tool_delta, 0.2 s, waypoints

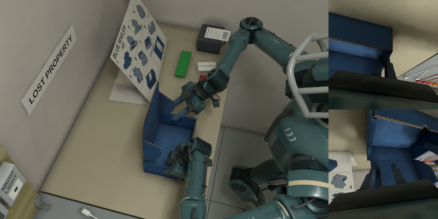R 38 1014 742, -70 70 -15, 22 0 -98, 44. L 13 1092 547, -46 88 12, -25 0 -97, 9. Base. Camera 1150, 0 80 60, 100 0 0

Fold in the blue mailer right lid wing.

R479513525500500500499 L503499504501500501497 B500500500
